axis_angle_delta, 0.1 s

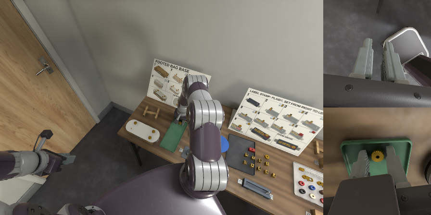R 444 -352 19, 0 0 -100, -67 -74 0, 29. L 332 244 294, 30 -26 -92, -67 -74 -1, 18. Base. Head -23 53. Camera 12 -30 884, 56 -23 -80, -39 -92 0

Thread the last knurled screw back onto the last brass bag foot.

right position: 0.0 0.0 -0.2; rotation: -0.43 -0.90 0.02 0.2
left position: 0.0 0.0 0.0
base: 0.0 0.0 0.0
